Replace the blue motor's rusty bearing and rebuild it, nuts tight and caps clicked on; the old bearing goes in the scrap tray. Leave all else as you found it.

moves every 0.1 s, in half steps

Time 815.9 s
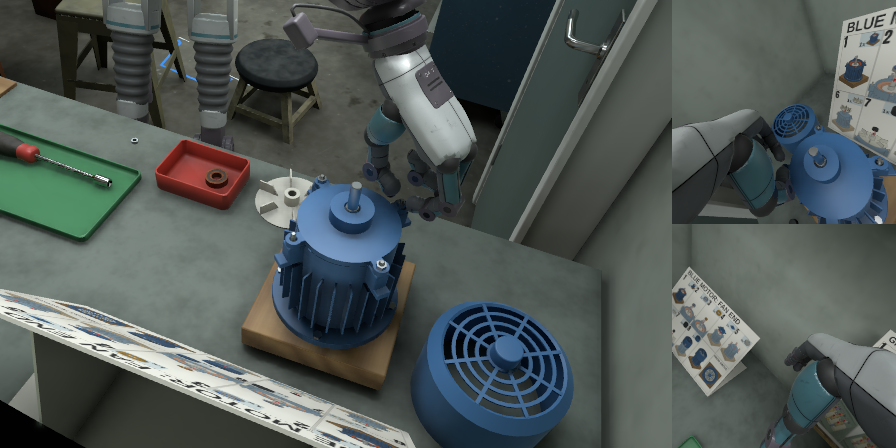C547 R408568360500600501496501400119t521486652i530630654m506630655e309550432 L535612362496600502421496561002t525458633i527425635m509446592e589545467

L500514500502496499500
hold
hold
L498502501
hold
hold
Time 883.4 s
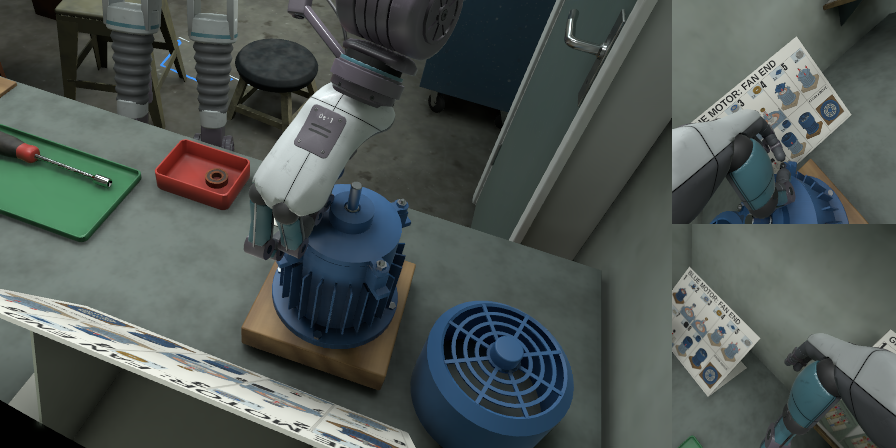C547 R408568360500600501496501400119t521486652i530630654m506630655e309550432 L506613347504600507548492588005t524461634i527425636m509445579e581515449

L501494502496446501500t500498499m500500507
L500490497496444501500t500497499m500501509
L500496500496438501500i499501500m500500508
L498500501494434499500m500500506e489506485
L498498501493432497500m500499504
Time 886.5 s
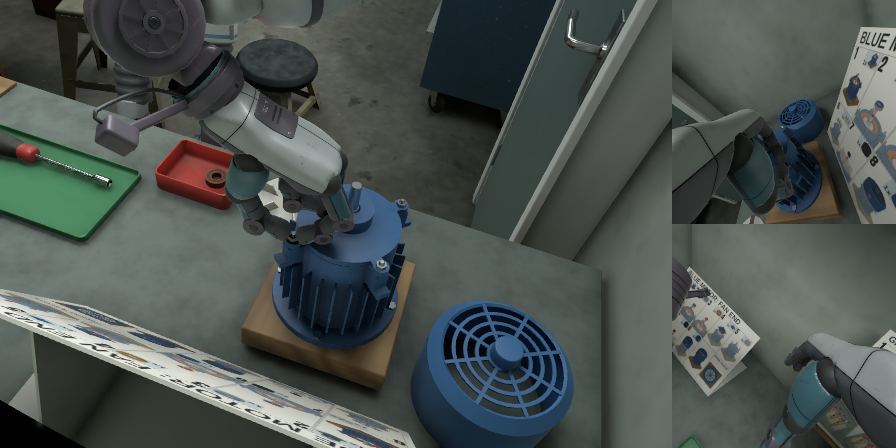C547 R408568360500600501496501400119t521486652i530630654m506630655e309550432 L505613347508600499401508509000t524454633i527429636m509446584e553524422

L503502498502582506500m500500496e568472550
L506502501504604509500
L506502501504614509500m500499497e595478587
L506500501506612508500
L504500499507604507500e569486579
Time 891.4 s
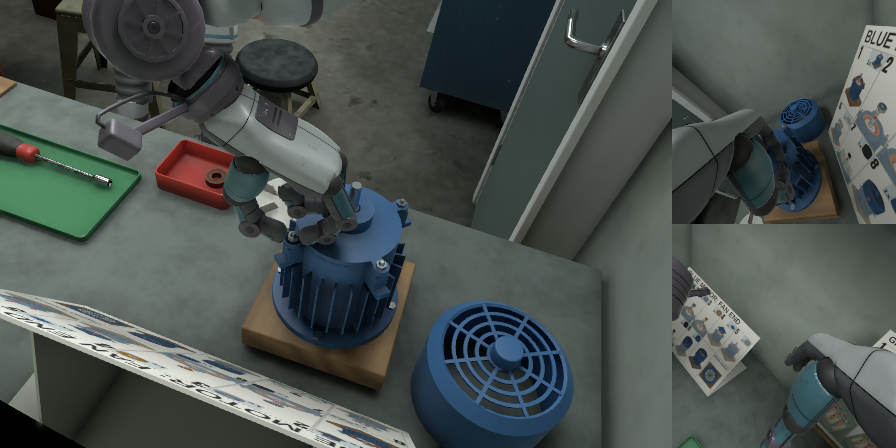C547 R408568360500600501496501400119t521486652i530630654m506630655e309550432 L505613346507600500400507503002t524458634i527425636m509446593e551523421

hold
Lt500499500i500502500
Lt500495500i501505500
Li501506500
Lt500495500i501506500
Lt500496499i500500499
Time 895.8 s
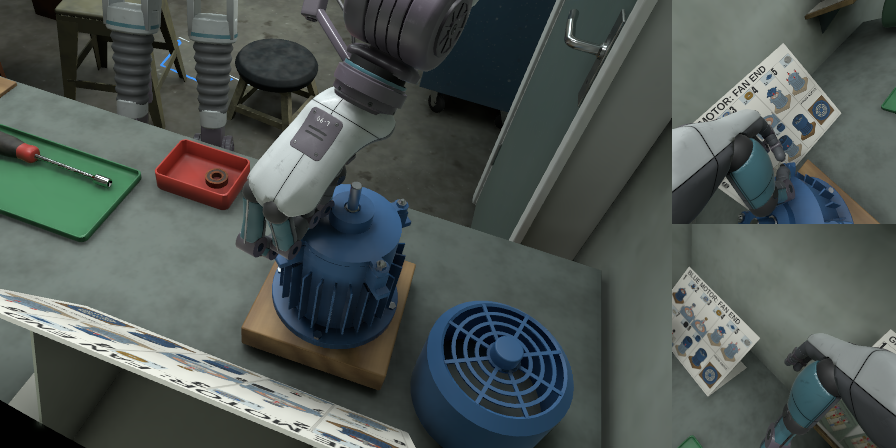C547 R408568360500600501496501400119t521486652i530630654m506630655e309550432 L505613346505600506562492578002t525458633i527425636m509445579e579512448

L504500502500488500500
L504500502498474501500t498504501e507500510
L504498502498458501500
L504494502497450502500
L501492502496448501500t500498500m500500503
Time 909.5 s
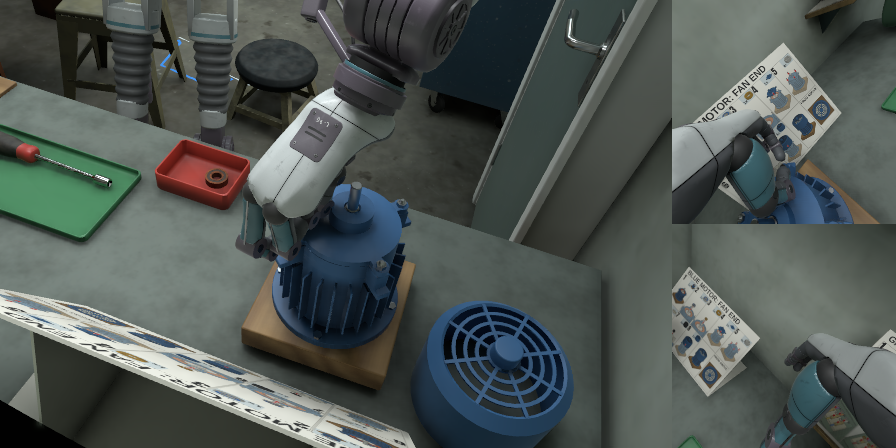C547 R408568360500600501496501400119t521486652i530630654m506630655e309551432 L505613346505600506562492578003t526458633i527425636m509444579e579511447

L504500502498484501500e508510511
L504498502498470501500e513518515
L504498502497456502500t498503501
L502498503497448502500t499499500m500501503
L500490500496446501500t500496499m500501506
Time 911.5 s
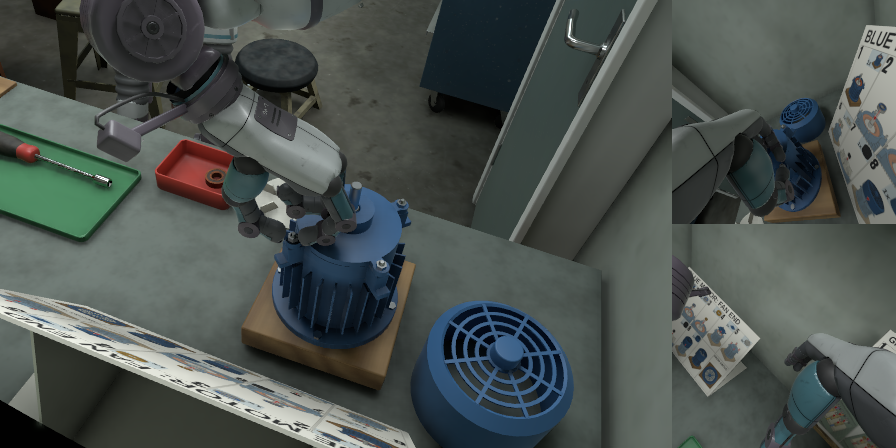C547 R408568360500600501496501400119t521486652i530630654m506630655e309551432 L505613346507600500400507503002t524458634i527426636m508446593e552525421

hold
hold
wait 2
Lt500498500i500503500
Lt500495500i500506500
L500502500
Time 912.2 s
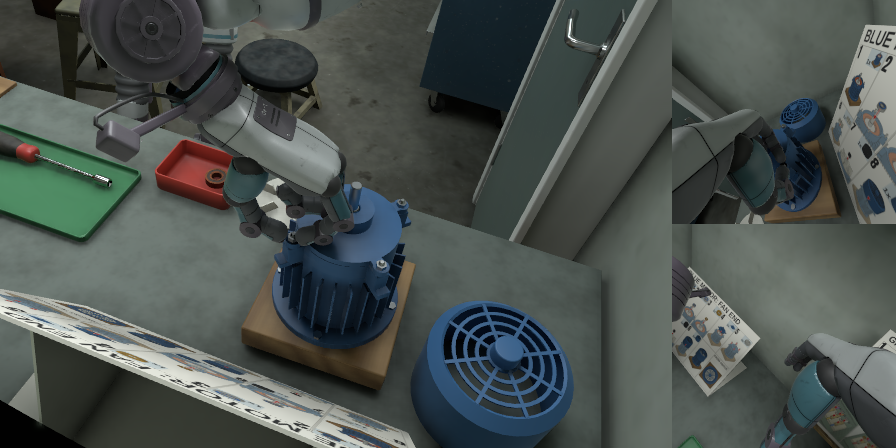C547 R408568360500600501496501400119t521486652i530630654m506630655e309551432 L505613346508600500400508503000t524455634i527428637m508446593e551525421

Lt500496499i500501499
Lt500496500
L498502501500502500500t500496497i501507496
L500500500500506500500t502487492i503517491m501500497
L500500500500518500500t504479486i506525485m501501496
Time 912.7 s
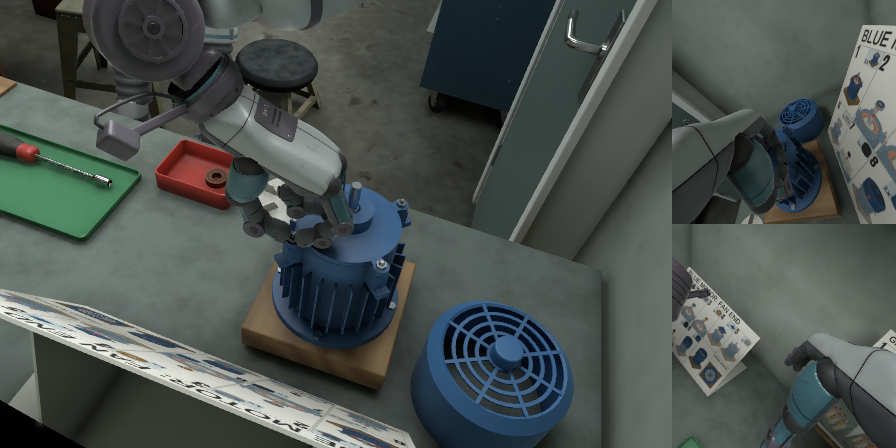C547 R408568360500600501496501400119t521486652i530630654m506630655e309551432 L505614346508600500401508507000t524453633i531430636m509446591e552525421

L500500500501550504500t504475484i504526482e537478528
L503500500502580506500t505475484i501526482m500500496
L504500505502592506500m500500496e577474563
L506500505503592508500m500500496
L507500503506592508500t508474483m500500496e575484574
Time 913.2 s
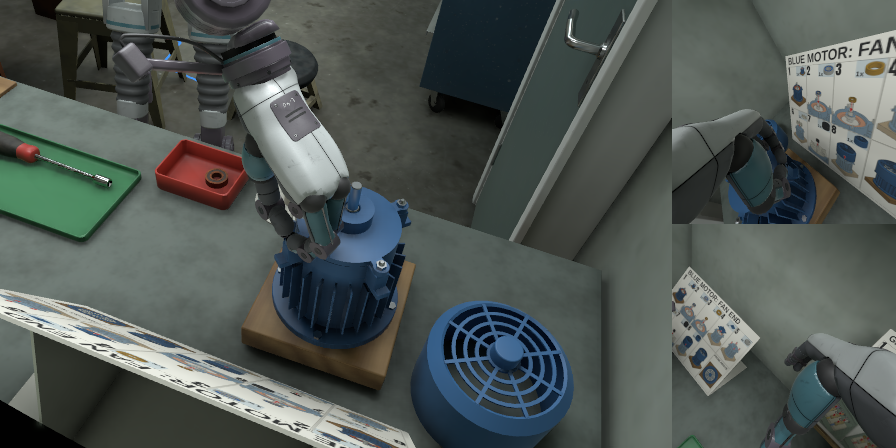C547 R408568360500600501496501400119t521486652i530630654m506630655e309551432 L505614346502600499431502573000t521453634i528430637m509447585e567519433

L507500503506592505500
L507500503506590505500i505526481m500500496e558488567
L508502501506588505500
L508502501508580504500e532484541
L508502501507572503500m500499498e516472523
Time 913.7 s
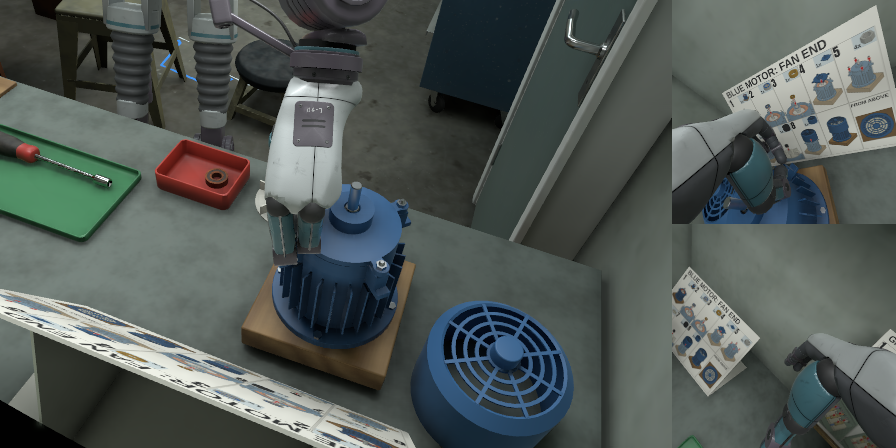C547 R408568360500600501496501400119t521486652i530630654m506630655e309550432 L505613346501600505505495600000t522454634i528430637m509447580e579515447

L507502500504566502500
L507502500504558502500
L507500500503554500500t508473482m500498499
L507500500503550500500e496494498
L507500500503542500500
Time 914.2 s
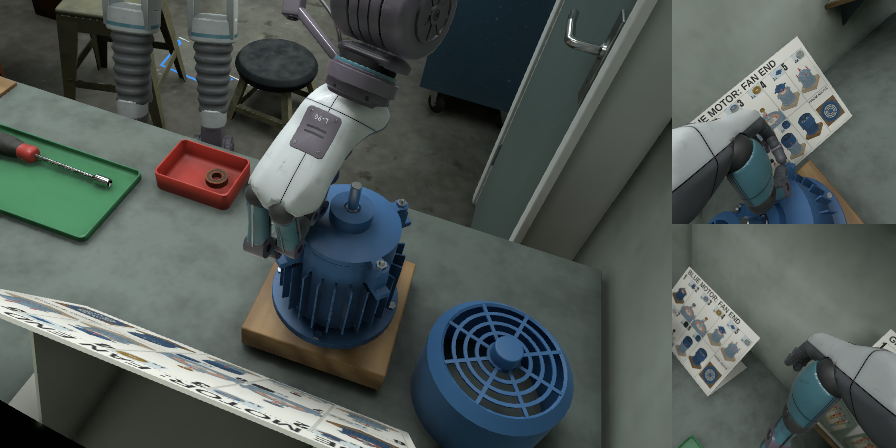C547 R408568360500600501496500400119t521486652i530630654m506630655e309550432 L505613346504600506554493584000t522454634i528430637m509444578e580512448

L506500498500532500500
L506500498500516500500
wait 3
Lt504482490i503517490
Lt501497499i501503499
Lt500501500i500499500
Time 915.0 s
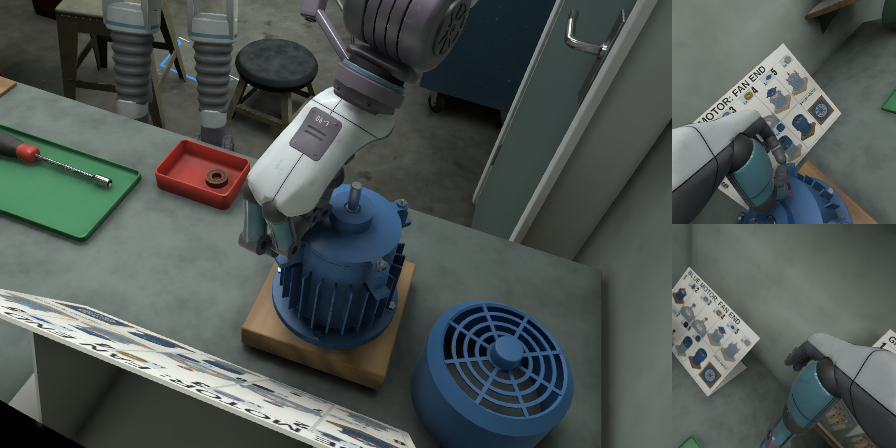C547 R408568360500600501496501400119t521486652i530630654m506630655e309550432 L505613346505600506562492578000t524454635i527430637m509444578e580513448

hold
Lt499502500i499498500
L503502500
Lt500506500i500495500
Lt500507499i500495499m500501506
Lm500501507
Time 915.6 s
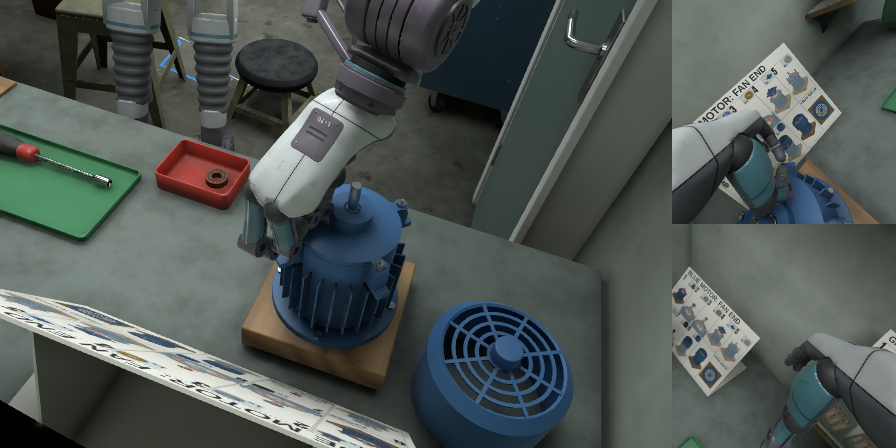C547 R408568360500600501496501400119t521486652i530630654m506630655e309550432 L505613346505600506562492578001t525457634i527425637m509444579e580513448

Lt499505500i499500499m500500507
Lm500500507
Lm500500507
L504500502500498500500t498504501i500501500m499501506
L504500502500492500500
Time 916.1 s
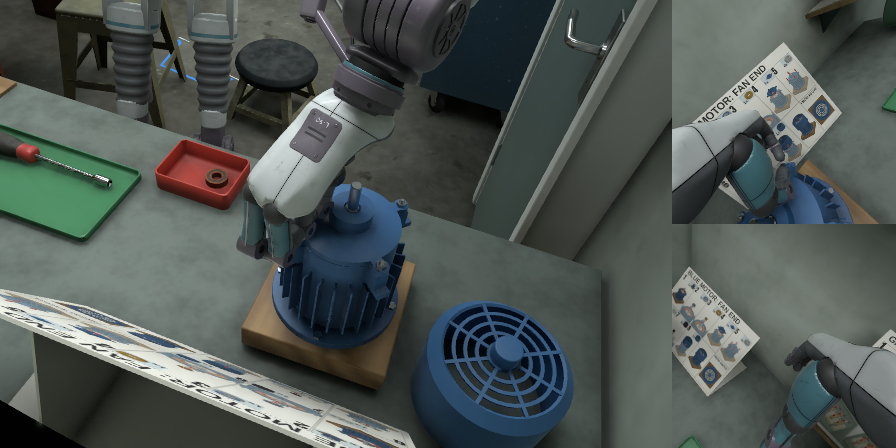C547 R408568360500600501496501400119t521486652i530630654m506630655e309550432 L505613346505600506561492578002t525458632i526425636m509445591e579513448

L504500502498482501500
L504498502498466501500
L504496502498452501500t498503501
L501494502497448502500t499500501
L500494500496446501500t500497500
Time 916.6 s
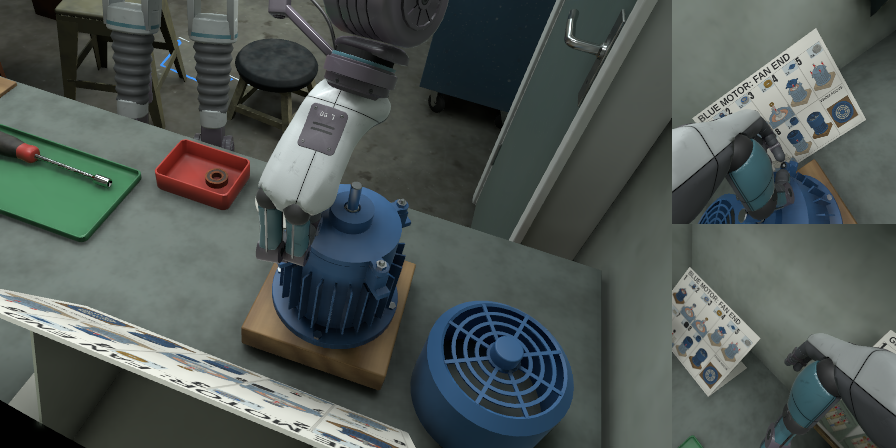C547 R408568360500600501496501400119t521486652i530630654m506630655e309550432 L506613347502600507532493594006t523462634i527425636m508446593e580511449

L500498500494440499500t501496500
L500498500493436497500
L498500501493434497500
L496500501493424497500e472508461
L496502501494410495500
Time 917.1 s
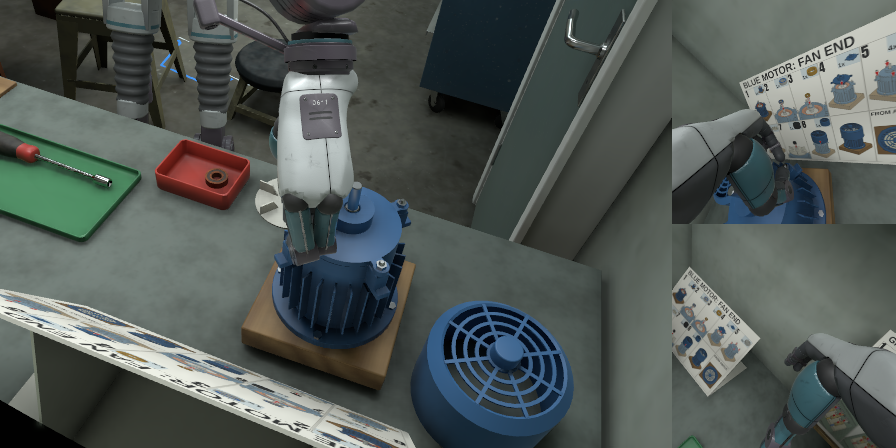C547 R408568360500600501496501400119t521486652i530630654m506630655e309550432 L506612347498600502471498596002t524458634i527425636m508446593e578515445

L496500501494400492500e433508425
L494498499493390490500e415508413
L493502500495392489500
L491508501500404490500e411524424
L493504500501422492500e423520442
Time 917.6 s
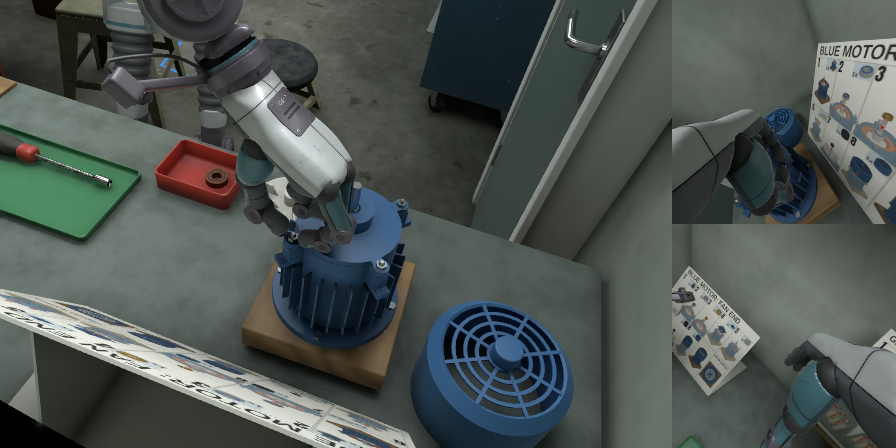C547 R408568360500600501496501400119t521486652i530630654m506630655e309551432 L505613346504600497405505532002t524458634i527425636m508446593e559519426

L494504499503444493500
L497508502504466495500
L498504501502484496500
hold
hold
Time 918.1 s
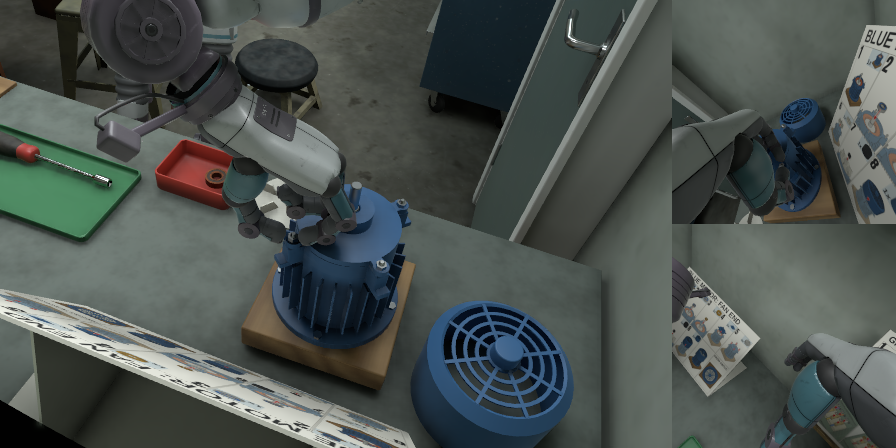C547 R408568360500600501496501400119t521486652i530630654m506630655e309550432 L505614346508600499400508503002t524458634i527425636m508446593e550522421

hold
Lt500498500i500504500
L500498500t500496500i500505500
Li501505500
Lt500496499i500501499
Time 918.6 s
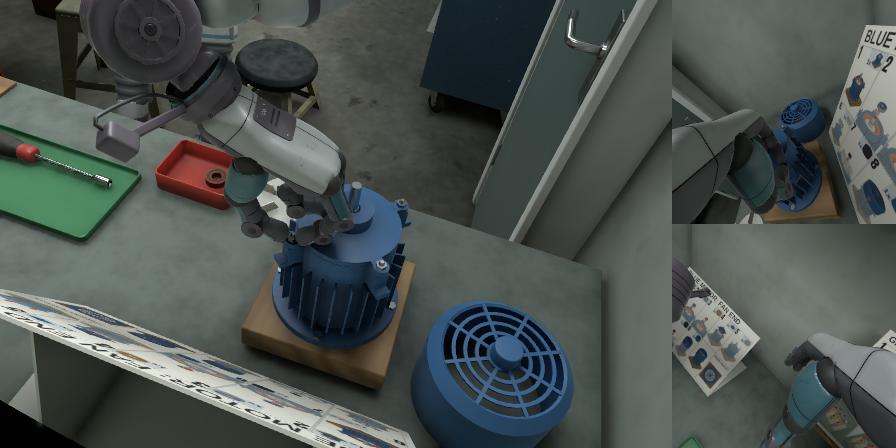C547 R408568360500600501496501400119t521486652i530630654m506630655e309550432 L505614346508600499400508503000t524454634i527429636m508446593e550522421

Lt500496500
L498500501501502502500t500496500i500500499
L500500500501506502500t501497498i501506498
L500500500500514500500t502488492i503516491m501500497
L503500500500540503500t504479486i505524485m501501496e530482521
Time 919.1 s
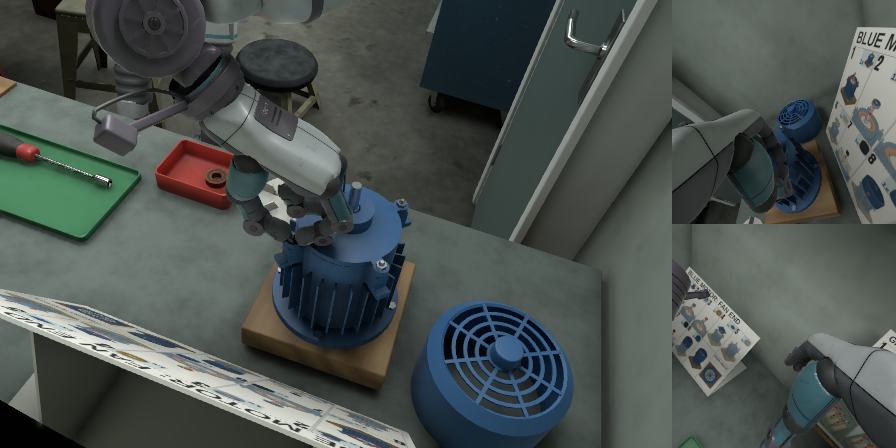C547 R408568360500600501496501400119t521486652i530630654m506630655e309550432 L505614347507600499401507512000t524453633i527428636m509446591e552522421

L503500500501564504500t504476483i506526482
L503500500501574504500t504475483m500500496
L504500499502574506500i506526482m500500496e565482552
L504500499505574506500m500500496
L504502499504572505500m500500496e559486558
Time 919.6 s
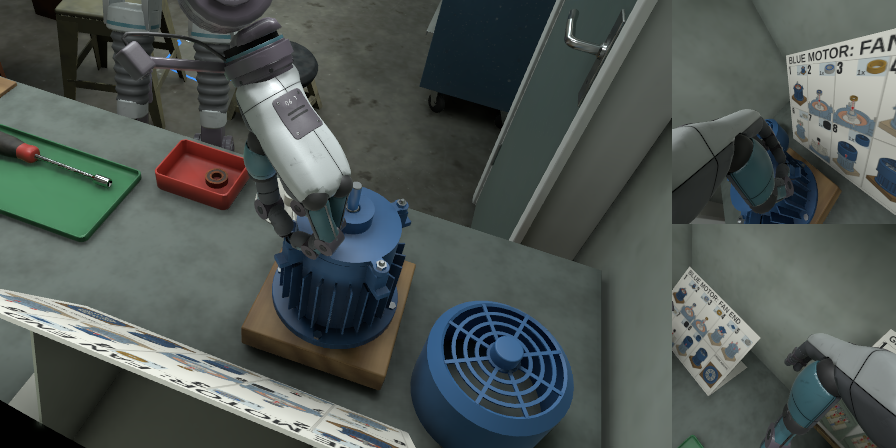C547 R408568360500600501496501400119t521486652i530630654m506630655e309551432 L505613347503600499430503572000t525453634i527429636m509446585e567517433

L503502498504570505500
L503502498505564506500t502474482m500500496
L500502497504550505500e534496537
L500502497502536503500m500499497
L499502498501518502500
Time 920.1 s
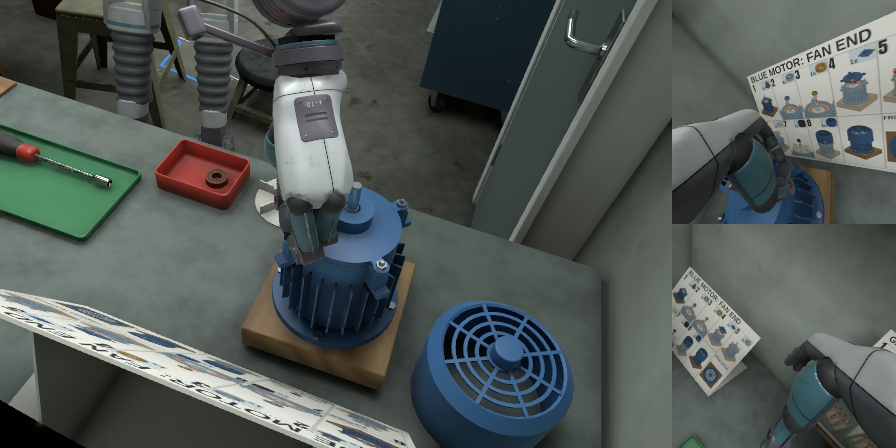C547 R408568360500600501496501400119t521486652i530630654m506630655e309551432 L506613347500600501469499595000t527454634i527429636m509445580e577515444

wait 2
Lt500480487i504521487m500499499
Lt500493496i502508496m500500499
Lt500501500i500499500m500501500
Lm500501501
Lt500501500
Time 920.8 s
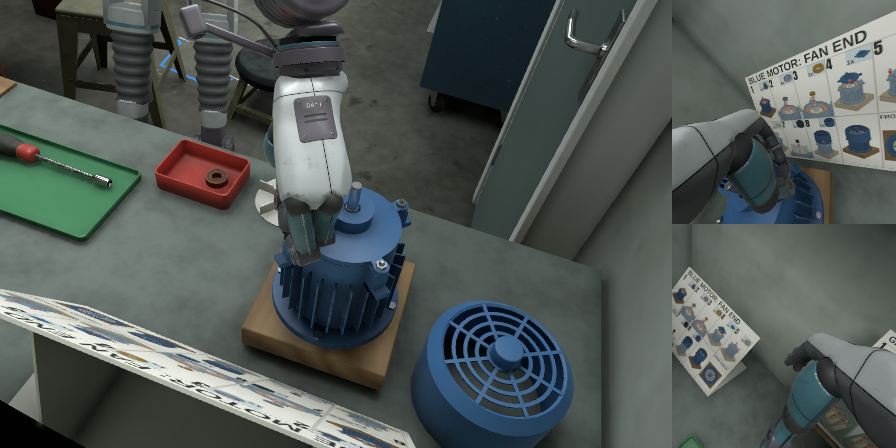C547 R408568360500600501496501400119t521486652i530630654m506630655e309550432 L506613347500600501470499595000t527454634i527428636m509445579e577515444

L499500498500500500500t500502500i499498500
Lt499504500i499497500m500500504
Li500497499m500500507
Lt498503499m500501509
Lm500500508
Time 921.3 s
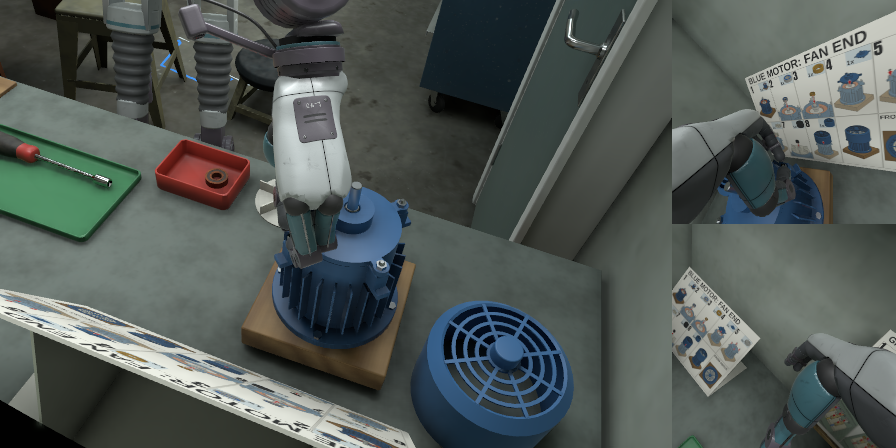C547 R408568360500600501496501400119t521486652i530630654m506630655e309550432 L506613346500600501470499595002t525458634i527425635m509446588e577515444

Lm499500506
Lt499500500
L501498502
L504484505m500500501
L507468507
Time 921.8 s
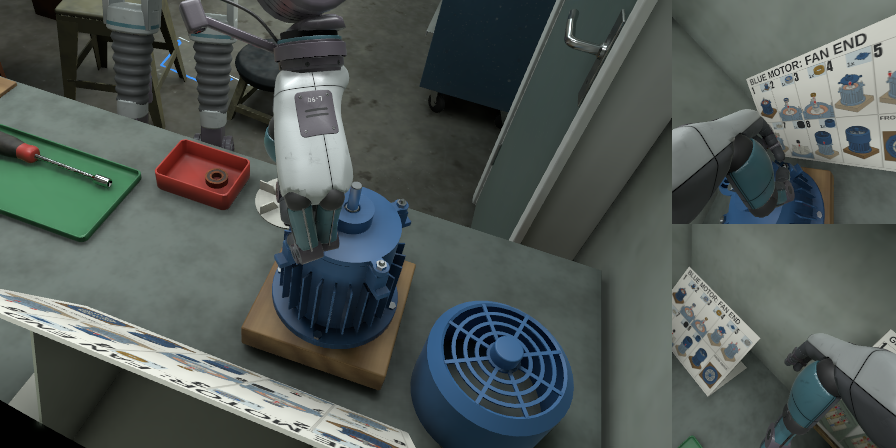C547 R408568360500600501496501400119t521486652i530630654m506630655e309550432 L506611347500600501470499595003t524459633i527425635m508446592e578515445

L511458512
L514462517e516482523
L509476513
hold
hold
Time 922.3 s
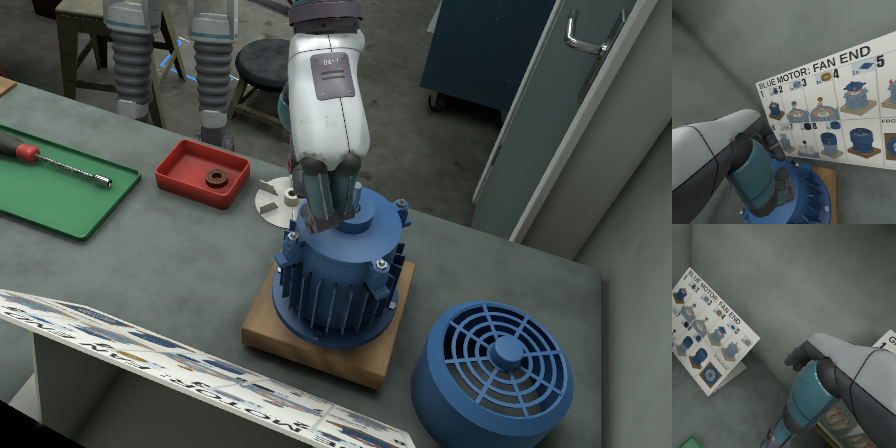C547 R408568360500600501496501400119t521486652i530630654m506630655e309551432 L508604350500600501470499595003t524459633i527425635m508446593e581512450

hold
hold
hold
hold
L500490500
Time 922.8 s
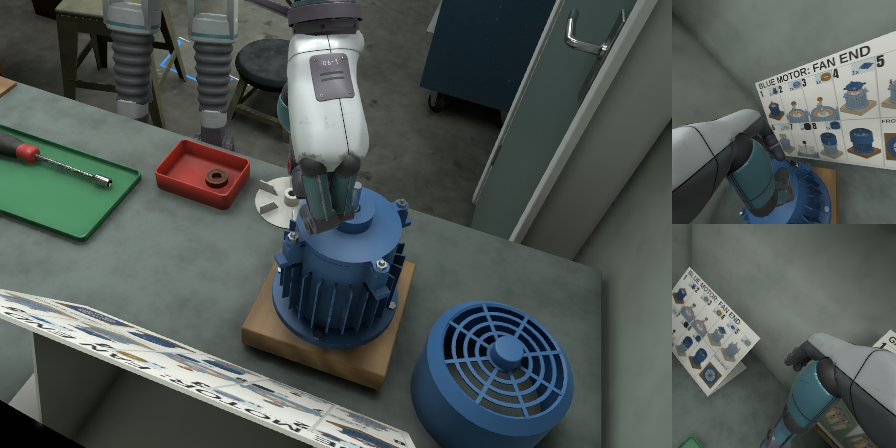C547 R408568360500600501496501400119t521486652i530630654m506630655e309551432 L508604350500600501470499595003t524459633i527425635m508446593e581512450

L500482500
L500486500
hold
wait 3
Lt500504505i498495507
Lt500518516i496478517
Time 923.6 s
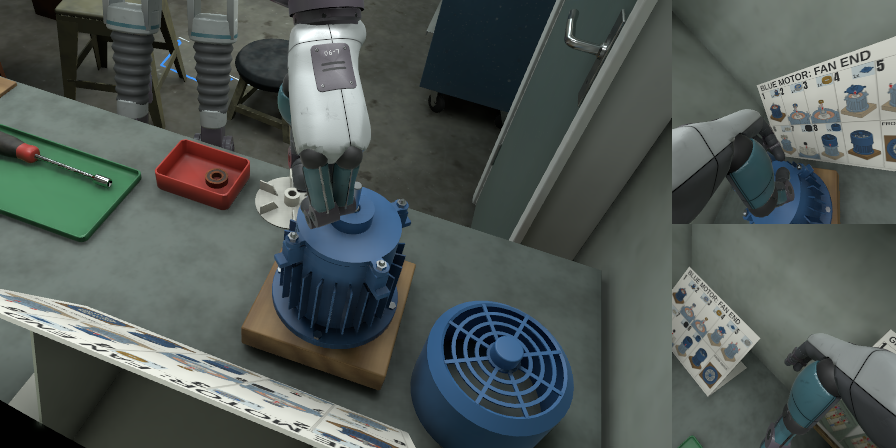C547 R408568360500600501496501400119t521486652i530630654m506630655e309551432 L508602350500600501470499595004t524459634i526424637m508446593e581511450

Lt501535520i495459518
Lt499545513i497458509
Lt498536503i499473501
Lt497521498i500485498
Lt498509498
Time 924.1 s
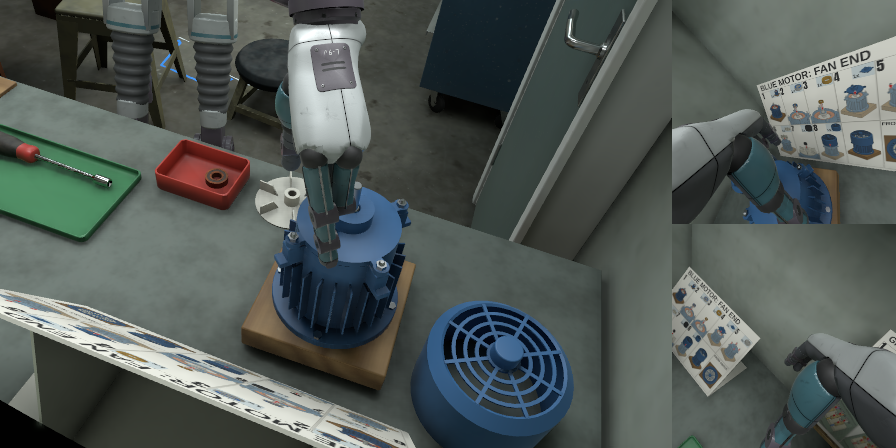C547 R408568360500600501496501400119t521486652i530630654m506630655e309551432 L508602350500600501470499595080t522510653i521373654m508446593e581511450

hold
hold
hold
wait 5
L500494520500510500500t500492502i500503501
L498490546500522500500t500489501i500506501
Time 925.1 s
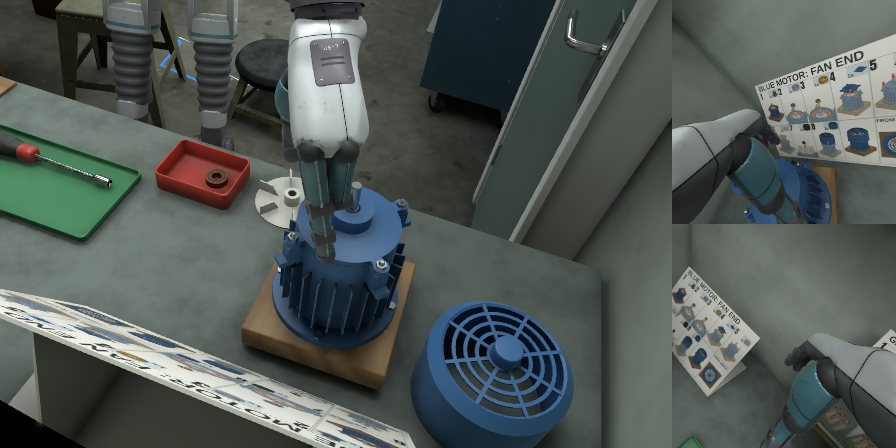C547 R408568360500600501496501400119t521486652i530630654m506630655e309551432 L508601352500600501475499597079t521510653i522374654m508446593e582511452

L497496574500540500500t500486501i500509501e545504569
L496510594501556502500t500488500i500510500e549508585
L497522598501566502500t500489500i500510500e551516594
L496530594500572503500t500489500i500510500e542520588
L495538582501570502500t500489500i500510500
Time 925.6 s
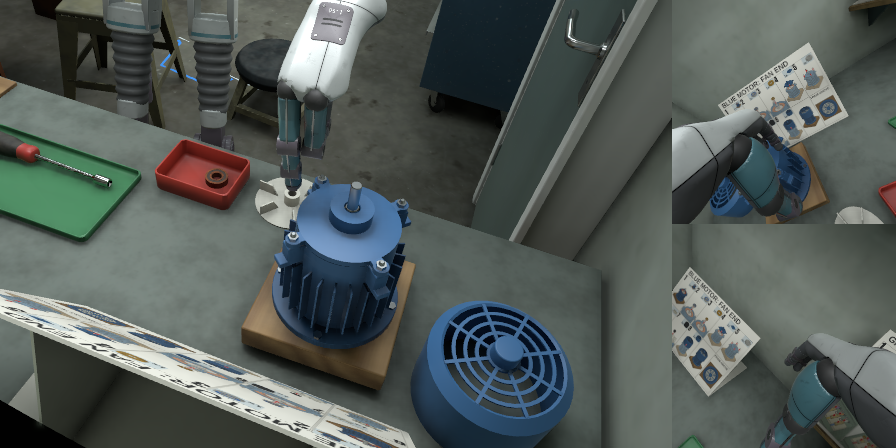C547 R408568361500600501496501400119t521486652i530630654m506630655e309550432 L507606377502600500531499595052t521491653i522391655m508446593e594514473

L494538571502568503500t500489500i500511500
L496540560502562503500t500490500i500511500
L499542553502556503500t500491500i500511500
L499544547502554503500t500491500i500511500
L499548543501554502500t500491500i501511500e502518503
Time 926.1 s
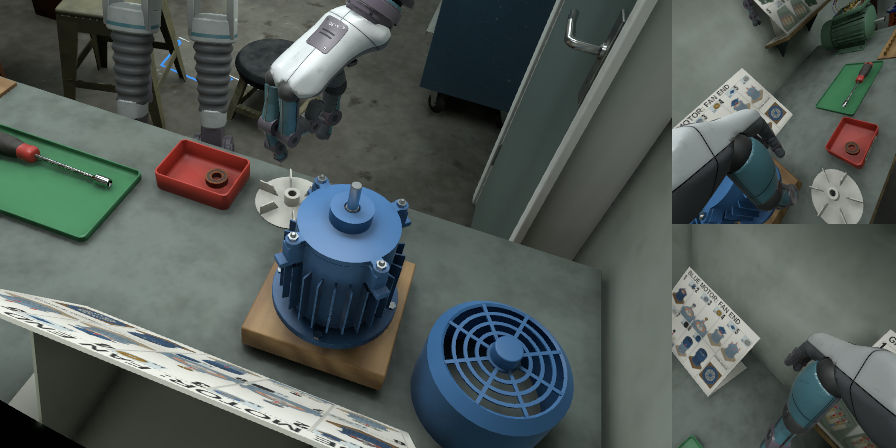C547 R408568360500600501496501400119t521486652i530630654m506630655e309550432 L506617392501600500576499565029t521476653i522408655m508446593e598518483

L498556541501554502500t500493500i500505500e498528494
L498566538502556503500t500498500i500504500e495536486
L498576531502558503500t500501500
L498588528501556502500t501493498i502511498m500500498
L497580517501542502500t500499500i500502500m500499500
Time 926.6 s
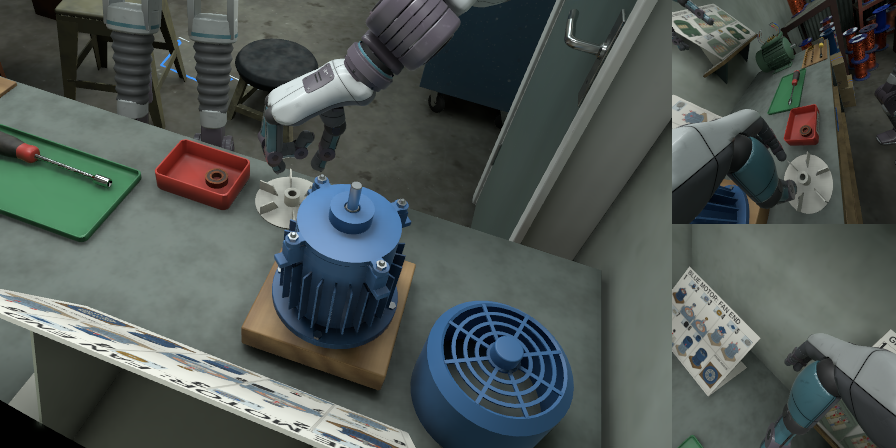C547 R408568360500600501496501400119t521486652i530630654m506630655e309550432 L506637401500600500598500519017t522469653i523417654m508446592e596526477

L497558507501528502500t500491498i501509498m500500499
L500530503t499502501i499496501m500500502
L501508502500504500500m500500501
Lt500504501i499494501
hold
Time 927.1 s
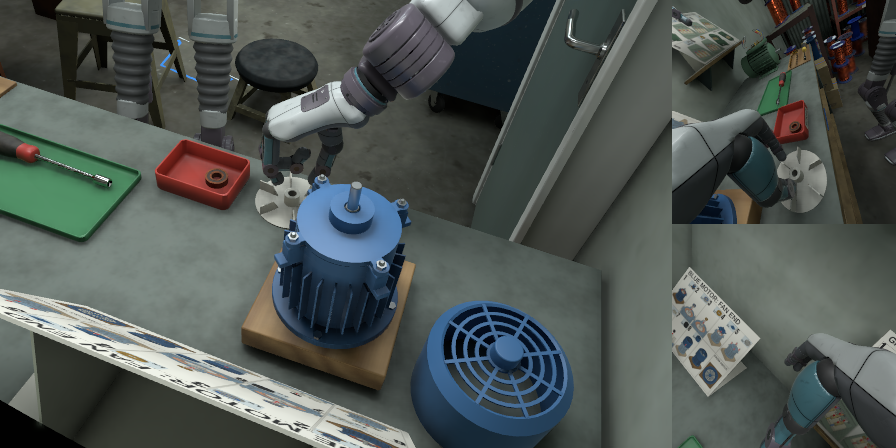C547 R408568360500600501496501400119t521486652i530630654m506630655e309550432 L506642401499600500600501510019t521470653i522414655m508446593e594529473

hold
hold
hold
hold
hold
hold
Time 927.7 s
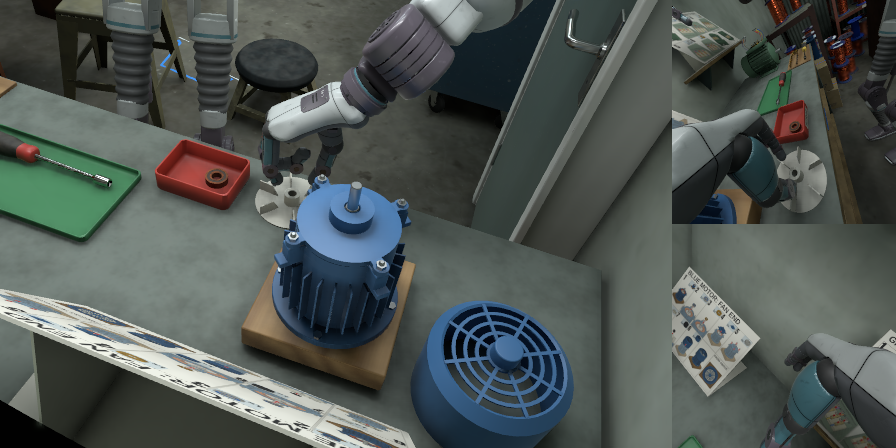C547 R408568360500600501496501400119t521486652i530630654m506630655e309550432 L505642401500600500600500510020t521470653i522414655m508446593e594529472

hold
L497514502
L495526504
L495534504500502500500
L498532501
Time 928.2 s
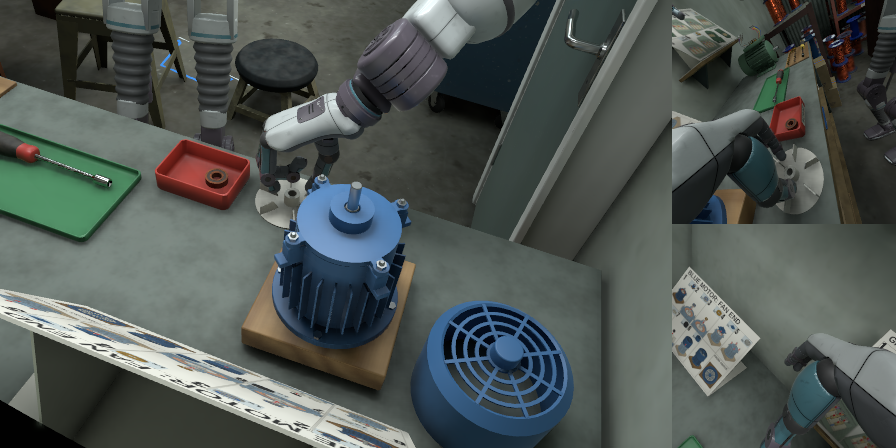C547 R408568360500600501496501400119t521486652i530630654m506630655e309550432 L505648402500600500600500509020t521470653i522414655m508446593e593531471

L500528503
L500520500
L500510500
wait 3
Lt500498500i500502500
Lt500495500i501505500
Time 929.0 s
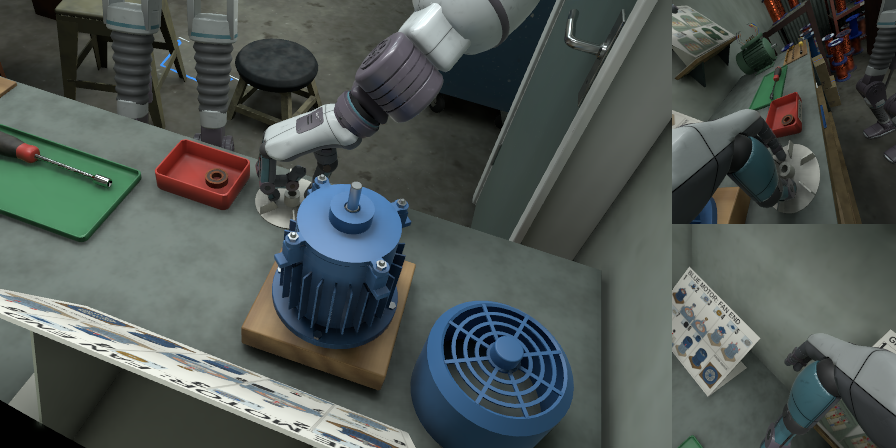C547 R408568360500600501496501400119t521486652i530630654m506630655e309550432 L505651402500600500600500509019t521470653i522414655m508446593e592533469

hold
Lt500496500i501505500
Lt500496500i500505500
hold
Lt500496500i500505500
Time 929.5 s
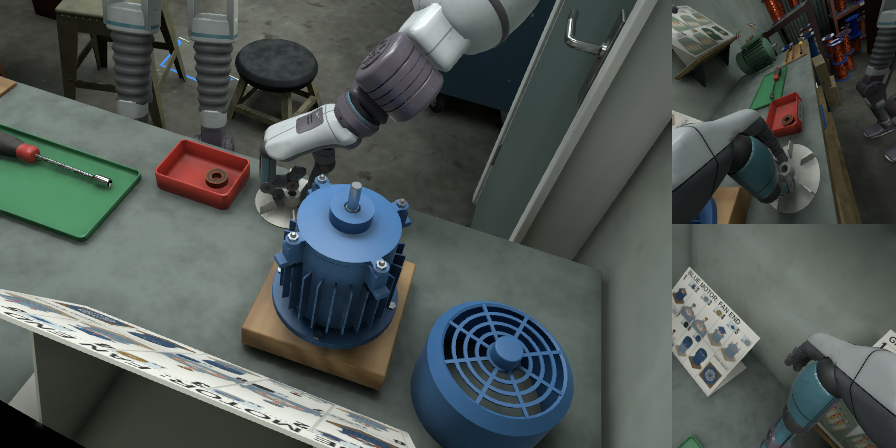C547 R408568360500600501496501400119t521486652i530630654m506630655e309550432 L505651402500600500600500509009t522463653i523421655m508446593e592533469

Lt500498499i500503499
Lt501491497i502509497m500500497
Lt501485496i502515495m500501496
Lt501483495i502516495
Lm500500496
Li503516495m500500496
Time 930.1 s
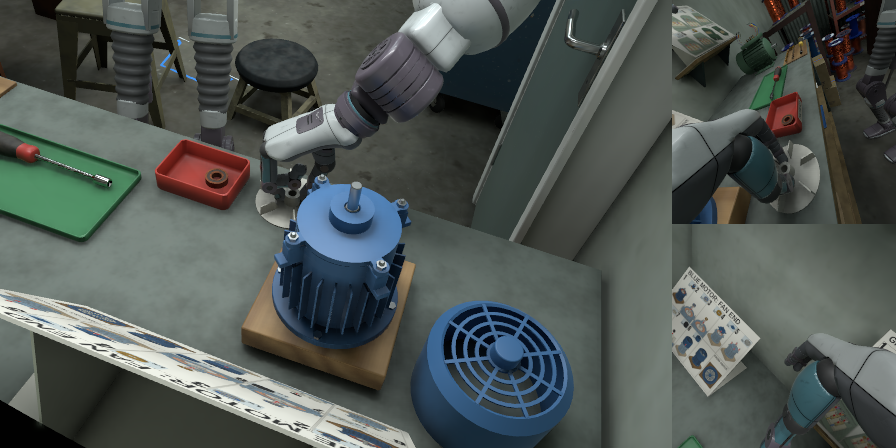C547 R408568360500600501496501400119t521486652i530630654m506630655e309550432 L505652402500600500600500509006t521462653i524423654m509446589e592533469

Lm500500496
Lm500500496
hold
Lm500500496
hold
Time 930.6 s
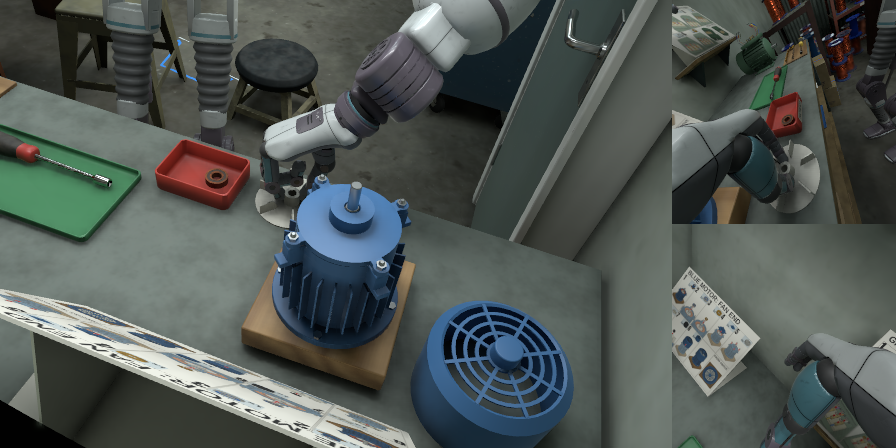C547 R408568360500600501496501400119t521486652i530630654m506630655e309550432 L505651402500600500600500509006t521461652i524423654m509446583e592533469

Lt502485496i502516495m500499497
L500498500
L500486500
L500468500m500499499
L500444500500498500500
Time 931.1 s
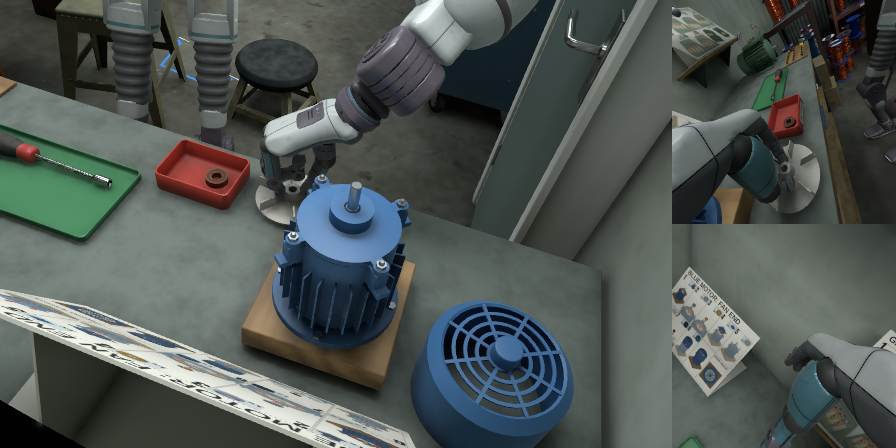C547 R408568360500600501496501400119t521486652i530630654m506630655e309550432 L505648402499600500600501509007t521462653i524423654m509445580e593532471

L502424499502494499500e514468527
L503406490502490499500e516466533
L504396485500488500500e516468536
L508396480500486500500e513472532
L509398471500484500500e509472523
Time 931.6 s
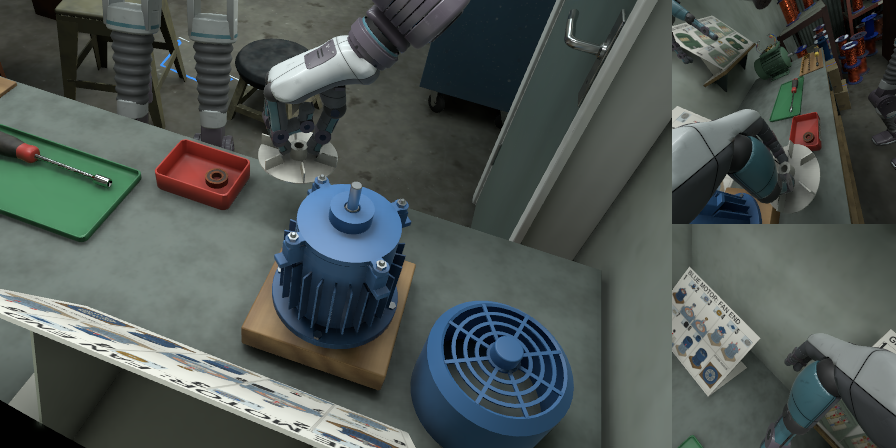C547 R408568360500600501496501400119t521486652i530630654m506630655e309550432 L506623399500600499598500518007t521462653i524423654m509444579e597524480

L511400460502484499500e506478515
L515404452502484499500e502480506
L516410444501482502500
L520420436501482502500
L523428426500482500500
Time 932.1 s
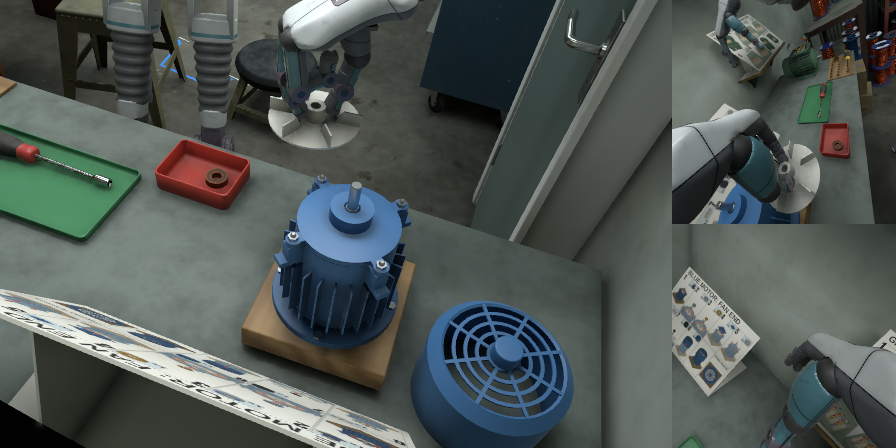C547 R408568360500600501496501400119t521486652i530630654m506630655e309550432 L510598386499600500594500534007t521462653i524423654m509444579e598519481

L526436417499482498500
L529450410500482500500e484480460
L528464406500484500500e478480449
L529484410499488498500e477486448
L524506421499490498500t503484495
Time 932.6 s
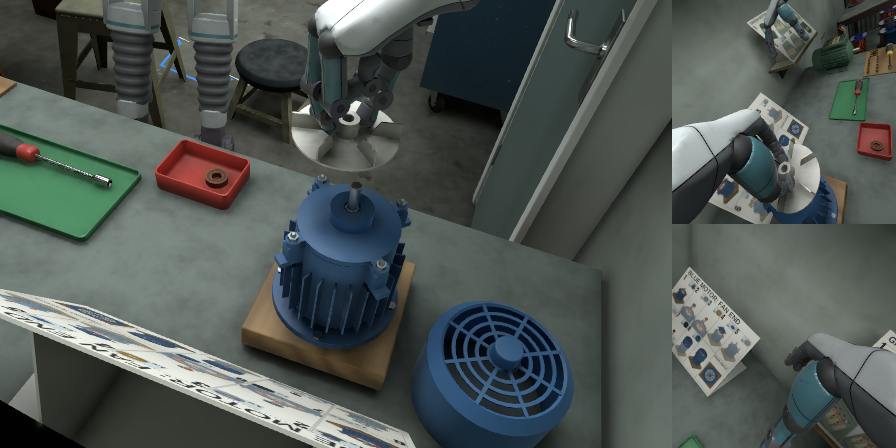C547 R408568360500600501496501400119t521486652i530630654m506630655e309550432 L517586362499600501588500548007t521462653i524423654m509444579e593514469

L518522443499492498500
L511530467
L506524488497498500500
hold
hold
